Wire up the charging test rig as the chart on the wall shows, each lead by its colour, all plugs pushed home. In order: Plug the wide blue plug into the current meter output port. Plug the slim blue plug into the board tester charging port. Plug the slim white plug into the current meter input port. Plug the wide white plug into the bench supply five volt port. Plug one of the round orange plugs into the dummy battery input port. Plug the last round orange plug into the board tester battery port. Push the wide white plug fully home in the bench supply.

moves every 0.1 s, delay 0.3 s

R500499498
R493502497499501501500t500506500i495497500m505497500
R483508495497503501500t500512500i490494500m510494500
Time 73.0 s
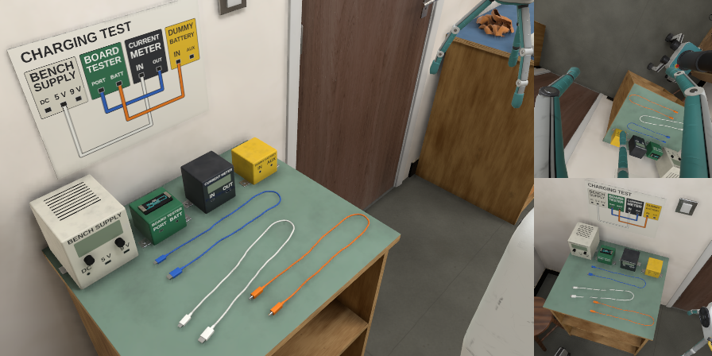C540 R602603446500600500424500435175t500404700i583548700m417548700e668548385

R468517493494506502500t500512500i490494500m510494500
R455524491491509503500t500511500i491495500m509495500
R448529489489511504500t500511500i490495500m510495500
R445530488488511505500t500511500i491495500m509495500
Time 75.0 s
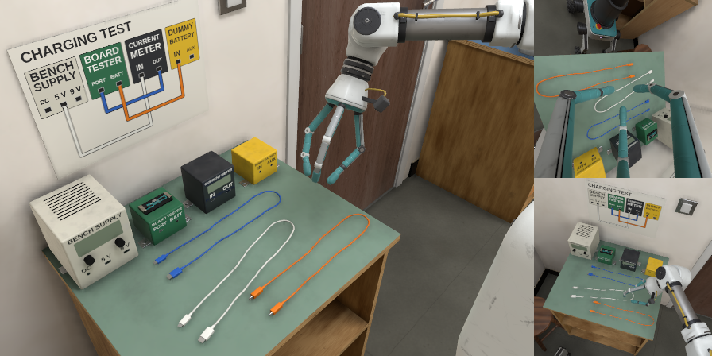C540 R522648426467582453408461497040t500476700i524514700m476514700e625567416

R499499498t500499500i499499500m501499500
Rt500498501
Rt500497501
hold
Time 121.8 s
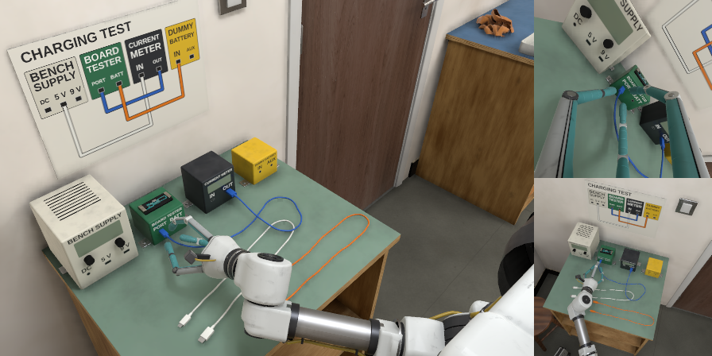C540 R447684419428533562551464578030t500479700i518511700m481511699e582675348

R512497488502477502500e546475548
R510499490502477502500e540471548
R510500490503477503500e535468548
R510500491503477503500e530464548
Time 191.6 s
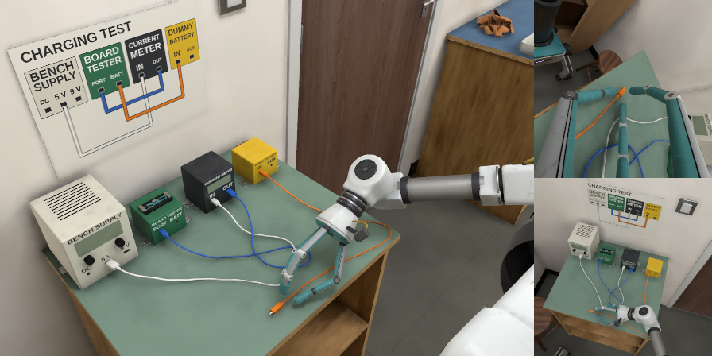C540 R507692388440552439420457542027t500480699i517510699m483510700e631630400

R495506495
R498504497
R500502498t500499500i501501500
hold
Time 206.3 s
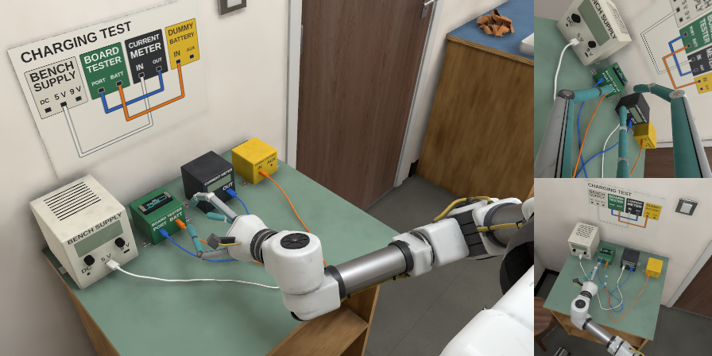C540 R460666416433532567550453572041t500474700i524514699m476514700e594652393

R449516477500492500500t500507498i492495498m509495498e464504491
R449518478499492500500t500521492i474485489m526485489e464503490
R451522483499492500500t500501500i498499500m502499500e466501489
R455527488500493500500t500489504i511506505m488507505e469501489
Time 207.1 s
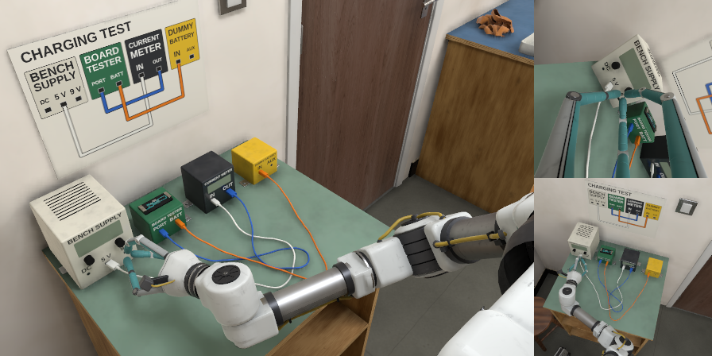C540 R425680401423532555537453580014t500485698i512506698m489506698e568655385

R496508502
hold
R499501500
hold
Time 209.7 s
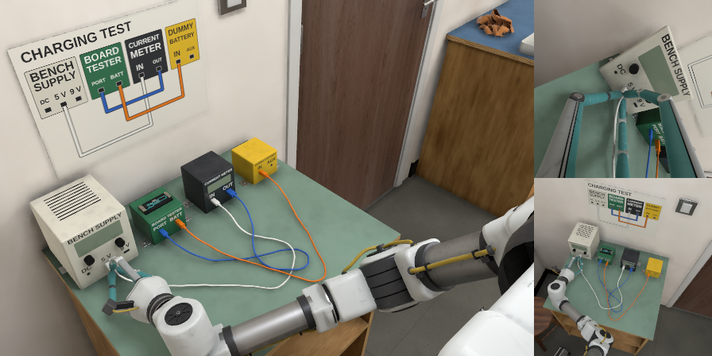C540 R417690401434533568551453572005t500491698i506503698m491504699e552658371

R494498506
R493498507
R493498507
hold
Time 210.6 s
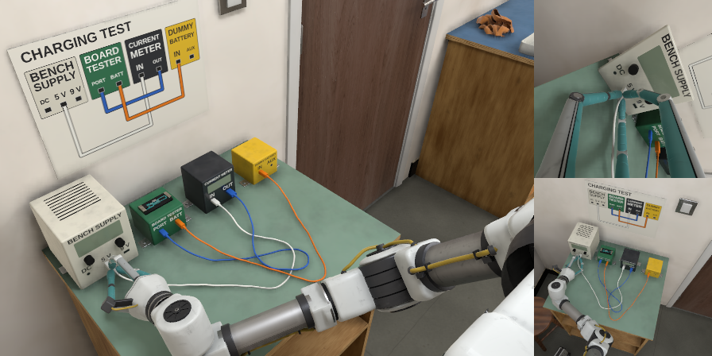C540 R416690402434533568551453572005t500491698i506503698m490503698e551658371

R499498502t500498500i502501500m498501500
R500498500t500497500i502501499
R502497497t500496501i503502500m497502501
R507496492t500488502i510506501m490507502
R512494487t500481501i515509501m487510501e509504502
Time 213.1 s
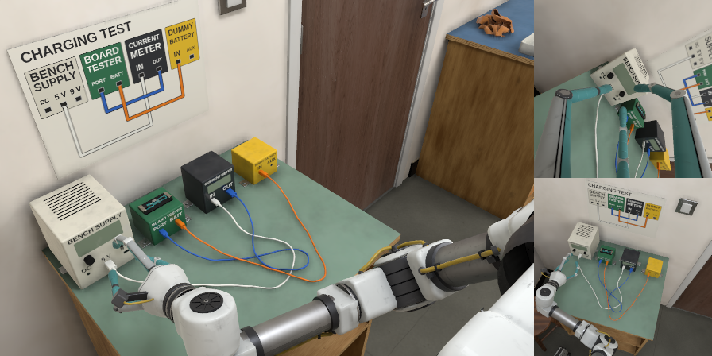C540 R430666388434533568551453572049t500469699i527515699m473516699e559661373

hold
hold
hold
hold
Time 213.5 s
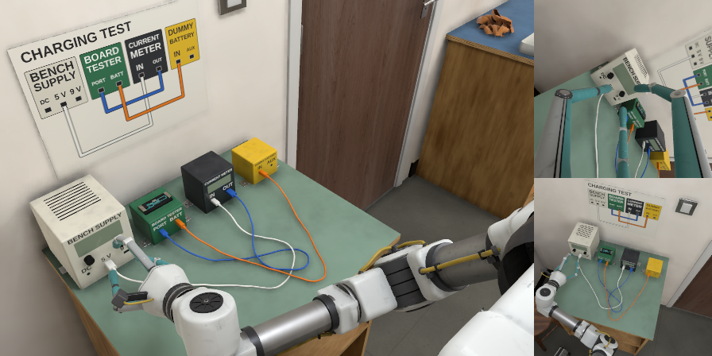C540 R430666388434533568551453572049t500469699i527515699m473516699e559661373

done
